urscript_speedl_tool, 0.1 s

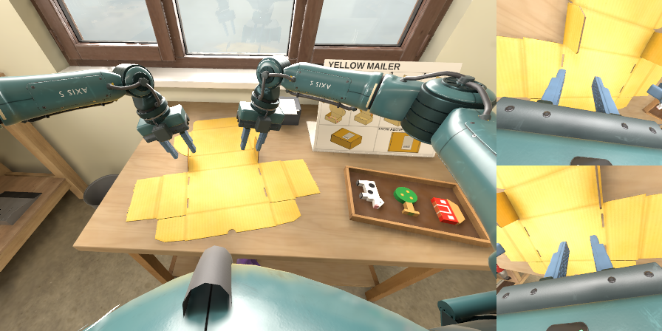R 8 378 444, -23 97 -4, 96 24 17, 35. L -181 379 422, 26 96 5, 95 -26 15, 44. Base. Head -8 46. Camera 1256, 0 72 69, 100 0 0

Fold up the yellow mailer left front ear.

speedl(in_tool([-0.225, 0.001, 0.033, -0.26, 0.00, 0.00]), a=5) # right
rq_move(178) # right
speedl(in_tool([-0.206, -0.094, -0.018, 0.20, 0.00, -0.01]), a=5) # left
rq_move(151) # left
set_base([0.000, 0.000, 0.00])
set_head([0.00, 0.00])
